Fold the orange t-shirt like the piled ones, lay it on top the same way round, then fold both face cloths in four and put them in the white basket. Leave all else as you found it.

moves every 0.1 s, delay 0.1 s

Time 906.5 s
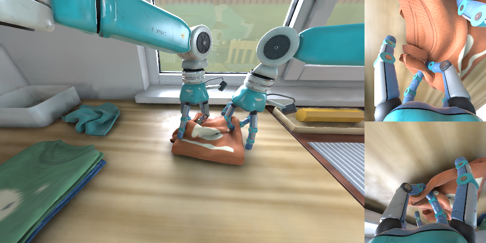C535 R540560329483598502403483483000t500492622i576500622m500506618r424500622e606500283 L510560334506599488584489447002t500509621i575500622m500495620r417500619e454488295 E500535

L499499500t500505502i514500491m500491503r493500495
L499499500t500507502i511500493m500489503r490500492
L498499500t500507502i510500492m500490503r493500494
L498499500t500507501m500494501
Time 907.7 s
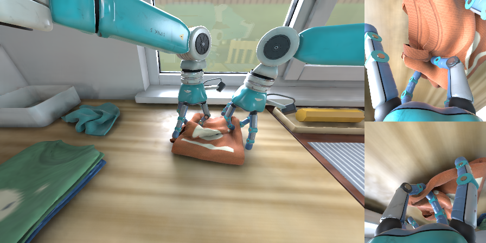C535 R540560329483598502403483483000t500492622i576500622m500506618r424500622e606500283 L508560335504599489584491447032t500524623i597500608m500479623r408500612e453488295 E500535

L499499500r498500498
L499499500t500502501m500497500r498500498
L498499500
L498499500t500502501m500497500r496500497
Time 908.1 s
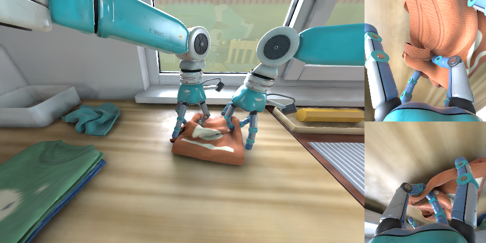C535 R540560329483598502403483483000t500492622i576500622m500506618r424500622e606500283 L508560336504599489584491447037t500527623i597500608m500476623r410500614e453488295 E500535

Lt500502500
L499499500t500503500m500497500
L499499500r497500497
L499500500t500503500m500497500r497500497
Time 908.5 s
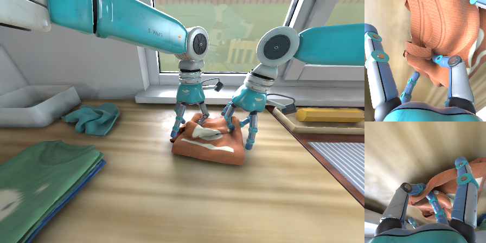C535 R540560329483598502403483483000t500492622i576500622m500506618r424500622e606500283 L507560336504599489584491447042t500529623i597500608m500474623r407500611e453488295 E500535

L498500500r497500497
L498499500t500503499m500497500
hold
L499499500t500503500m500497500
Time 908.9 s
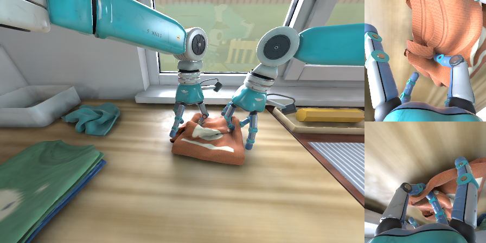C535 R540560329483598502403483483000t500492622i576500622m500506618r424500622e606500283 L507561336504599489584491447048t500532623i597500608m500471623r407500611e453488295 E500535

L499499500500500499500
L499499500t500503500m500497500
L499499500t500502500
L499499500499500500500
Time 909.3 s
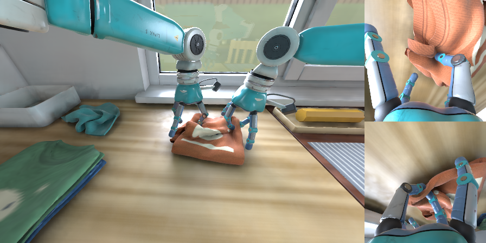C535 R540560329483598502403483483000t500492622i576500622m500506618r424500622e606500283 L506561337505599489584490447054t500535623i597500608m500468623r406500611e452488296 E500535

L499500500499500499500
L499501500499500498500
L499500499499500498500t500500501
L500500499498500498500t500499501
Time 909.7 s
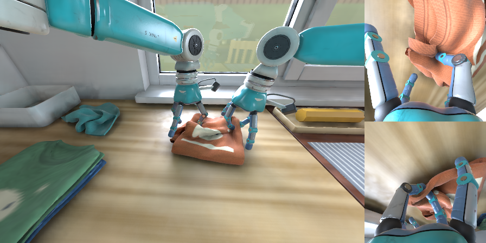C535 R540560329483598502403483483000t500492622i576500622m500506618r424500622e606500283 L506561337507599488584488447056t500535623i597500608m500466623r406500611e452489295 E500535

L500501499498500497500
L500501499499499497500t500499500
Lt500499500
L500499500500500500500
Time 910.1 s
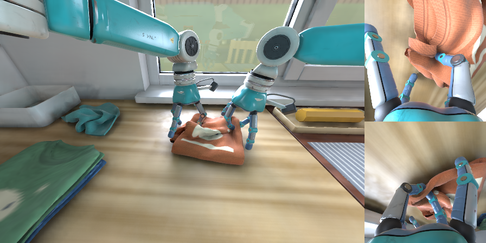C535 R540560329483598502403483483000t500492622i576500622m500506618r424500622e606500283 L506562337511598485584483448055t500534623i597500608m500466623r406500611e451490295 E500535

hold
hold
L499500499500500500500
L499501499499500498500
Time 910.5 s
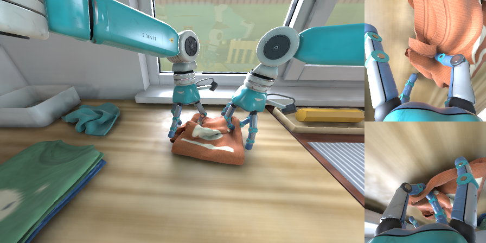C535 R540560329483598502403483483000t500492622i576500622m500506618r424500622e606500283 L506562337511598485584483448055t500534623i597500608m500466623r406500611e451490295 E500535

L499502499498500497500
L499502499498500497500
Lt500499499
L500501498499500499500
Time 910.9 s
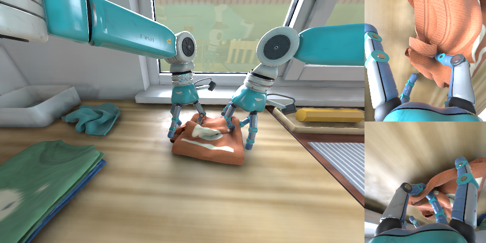C535 R540560329483598502403483483000t500492622i576500622m500506618r424500622e606500283 L506562337514597483583479448054t500534624i597500608m500467622r406500611e450491295 E500535

hold
Lt500498500m500498501
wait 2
Lm500498502
Lt500499500
L501500498m500498501
L501501498499500499500t500495499i499500501m500506499r498500498
L502501498t500489497i497500503m500514496r501500501
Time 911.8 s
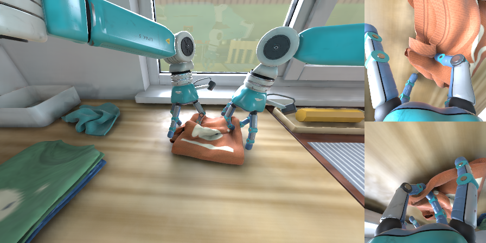C535 R540560329483598502403483483000t500492622i576500622m500506618r424500622e606500283 L506562337515597483583478448053t500533623i597500608m500467623r406500611e450490295 E500535

L503501497499500498500t500483494i495500505m500524491r503500502
L502499498499499498500t500483494i493500505m500523491r505500504
L500499498499499498500t500485494i493500505m500518492r505500504
L501500499499500498500t500493499i495500504m500507499r505500504
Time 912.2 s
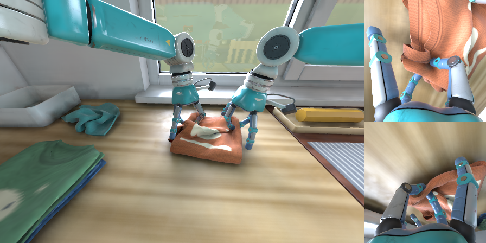C535 R540560329483598502403483483000t500492622i576500622m500505618r424500622e606500283 L507562336517597481582475449018t500518618i591500613m500487616r409500613e450491295 E500535

L501501499499500498500t500498501i498500502m500499503r505500503
L501500498499500499500t500500502i501500499m500496504r503500502
L501500498499500498500t500502502i503500498m500494504r498500499
L502501498498500498500t500504502i506500495m500491504r492500494
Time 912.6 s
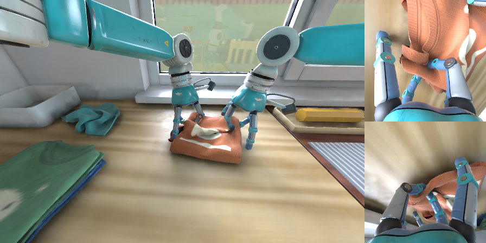C535 R540560329483598502403483483000t500492622i576500622m500505618r424500622e606500283 L507563336520596479582473450012t500515619i585500618m500490617r415500617e450492295 E500535

L502501497498500498500t500506503i507500495m500489505r490500492
L503500497499500497500t500505503m500492504
L502500497499500497500t500505503i505500496m500493503
L502501497498500497500t500502502i506500495m500495503
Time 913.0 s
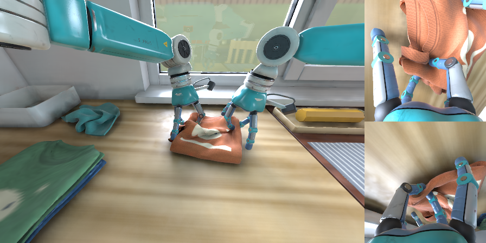C535 R540560329483598502403483483000t500492622i576500622m500505618r424500622e606500283 L508563336523595477581468451024t500519622i590500614m500483621r407500612e450493295 E500535

L502501497497500497500t500494498i503500497m500505499r499500499
L503501497497500496500t500486494i499500500m500515493r502500502
L503501497497500496500t500480489i496500503m500524486r504500504
L502500497497499495500t500482490i495500504m500522486r506500505
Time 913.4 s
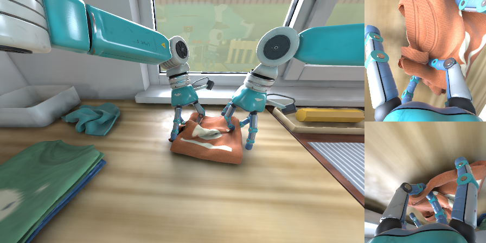C535 R540560329483598502403483483000t500492622i576500622m500505618r424500622e606500283 L508563335528593474579463452015t500515621i594500611m500487620r406500611e450494294 E500535

L501500498497499495500i495500504m500519488r506500505
L501500499497500495500t500485491i495500504r505500504
L502500498498500496500i494500504r504500503
L502500498498500497500t500484490i494500504m500519487
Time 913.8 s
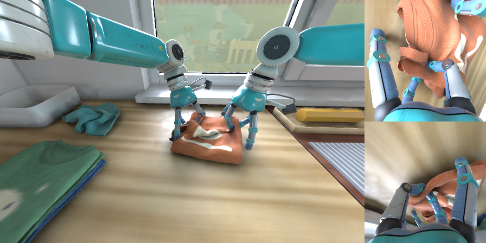C535 R540560329483598502403483483000t500492622i576500622m500505618r424500622e606500283 L509563335534589470577455454007t500512620i588500615m500492618r412500616e451495294 E500535

L502500498499500498500i494500503
Li494500503
Li495500503
L501500498i495500503
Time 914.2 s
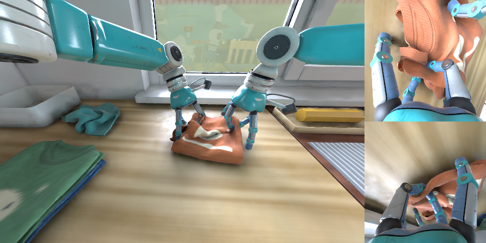C535 R540560329483598502403483483000t500492622i576500622m500505618r424500622e606500283 L510563334537587469575452455007t500512620i581500619m500492618r415500617e451496293 E500535

L501501498
Li498500501
Lr501500500
hold
hold
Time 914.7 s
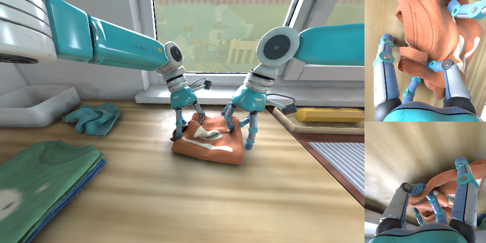C535 R540560329483598502403483483000t500492622i576500622m500505618r424500622e606500283 L510563334538587469575452455007t500512620i579500621m500492618r415500618e451496293 E500535

Lr504500502
Lr506500503
L500500498r506500503
Lr505500502
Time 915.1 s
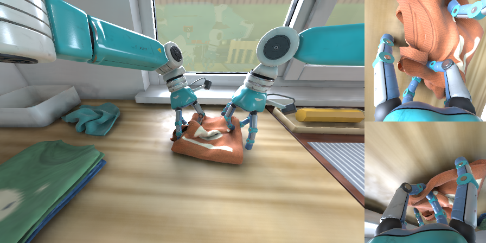C535 R540560329483598502403483483000t500492622i576500622m500505618r424500622e606500283 L510563334538587469575452455007t500512620i579500621m500492618r421500620e451496293 E500535

Lr504500502
L500501498
hold
hold
hold
L500500498
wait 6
R500498500 L500498498
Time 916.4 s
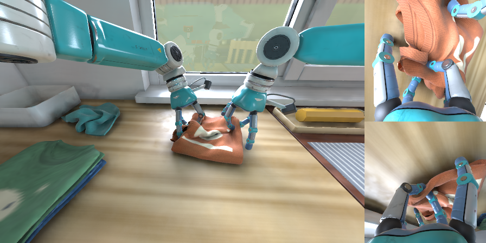C535 R540560329483598502403483483000t500492622i576500622m500505618r424500622e606500283 L510563334538587469575452455007t500512620i579500621m500492618r424500622e451496293 E500535

R500496500 L500495498501500501500
R500494499 L500492499502500502500i498500501
R500493499 L501489499503500502500
R500492499501500500500 L501486499504500502500
